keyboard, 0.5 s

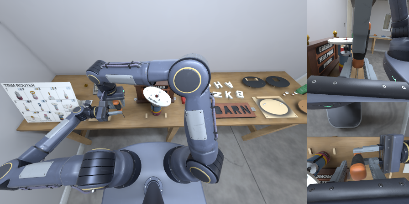R -196 477 300, 0 100 1, -99 0 -12, 54. L -196 529 297, 99 1 12, 12 0 -99, 26. Base. Head -3 56. Camera 727, 0 83 55, 100 0 0

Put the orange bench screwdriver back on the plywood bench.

R> r64 L> x26
